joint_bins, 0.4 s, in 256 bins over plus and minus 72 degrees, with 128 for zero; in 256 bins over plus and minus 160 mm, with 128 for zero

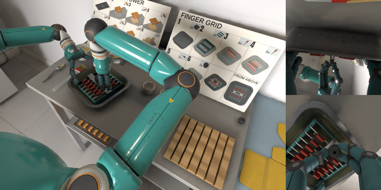R joints 124 55 -67 103 103 -99 -125, 479 -71 81, 1 1 -100, -92 -39 -1, 16, tips 0 -17 145, 12 17 147, -12 16 147. L joints 114 58 -86 72 -19 76 0, 536 42 49, -41 -78 -48, 90 -43 -6, 126, tips 0 74 146, 12 -73 146, -12 -73 146. Torso joints 340. Camera 68 -328 594, 61 15 -78, 29 -96 4

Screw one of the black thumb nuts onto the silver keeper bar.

129 128 128 128 129 127 128 2 128 128 128 128 128 128 128 128 128 128 128 128 128 128 128 128 255 128 127 128 128 128 128 128 128 128 128
